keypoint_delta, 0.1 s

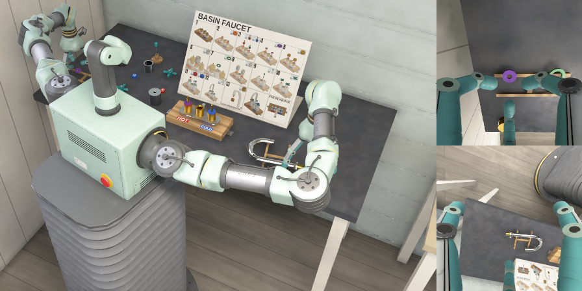R 308 1097 1060, 0 100 0, -80 0 60, 142, tips 0 -82 147, 71 41 147, -71 41 147. L -558 1322 1786, 0 100 0, 100 0 9, 40, tips 0 28 132, 24 -14 133, -24 -14 133. Base. Camera 2205, 2 71 71, 100 -3 0

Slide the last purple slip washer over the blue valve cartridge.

R500500500t500500500 L503528504494500501506501502t500498500i498501499m502501499 B500500500
